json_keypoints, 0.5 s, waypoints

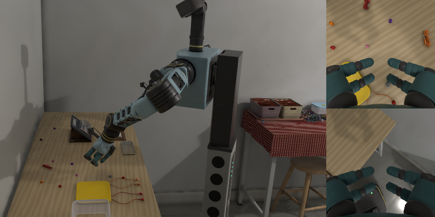R 411 -390 84, 38 -17 -91, -42 -91 0, 21, tips 19 -19 109, 19 18 109, -19 18 109, -19 -18 109. L 365 363 57, 45 -8 -89, -18 -98 0, 24, tips 19 20 109, 19 -20 109, -19 -20 109, -19 20 109. Base. Camera -306 1766 765, 26 -92 -29, -96 -28 6
{"right": {"points": [364.7, -369.5, 192.6, 419.4, -371.8, 83.8, 402.2, -409.1, 83.7], "thumb": [18.6, -18.7, 109.3], "index": [18.6, 18.5, 109.2], "middle": [-18.6, 18.5, 109.0], "ring": [-18.6, -18.5, 109.2]}, "left": {"points": [310.6, 372.6, 163.3, 360.7, 341.7, 56.5, 368.5, 384.7, 56.7], "thumb": [18.6, 20.0, 109.4], "index": [18.6, -20.0, 109.1], "middle": [-18.6, -19.6, 109.4], "ring": [-18.6, 20.0, 109.0]}, "base": [0.0, 0.0, 0.000]}

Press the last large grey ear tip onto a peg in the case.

{"right": {"points": [365.5, -369.4, 192.3, 420.1, -371.7, 83.5, 402.9, -409.0, 83.4], "thumb": [18.6, -18.8, 109.2], "index": [18.6, 18.5, 109.1], "middle": [-18.6, 18.1, 108.7], "ring": [-18.6, -19.0, 109.2]}, "left": {"points": [269.7, 380.0, 133.1, 295.9, 319.4, 30.5, 328.3, 349.3, 30.5], "thumb": [18.6, 20.5, 109.3], "index": [18.6, -20.6, 109.0], "middle": [-18.6, -19.7, 109.3], "ring": [-18.6, 20.5, 108.9]}}
